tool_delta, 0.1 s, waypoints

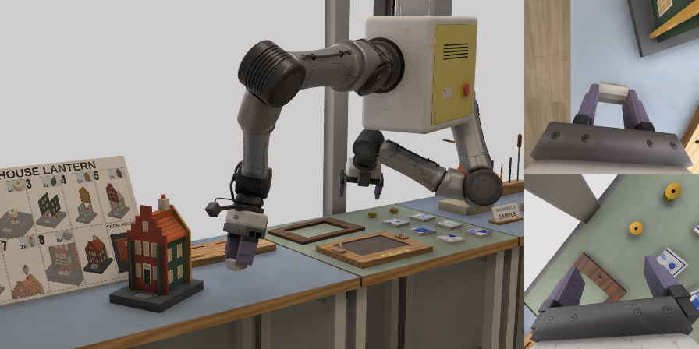R 282 484 2198, -7 88 47, 100 8 -1, 94. L -53 510 1636, -19 95 -26, -54 12 83, 39. Base. Camera 582, 0 19 98, 100 0 0

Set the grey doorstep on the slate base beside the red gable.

R500500499 L527485497496494528461 B500500500
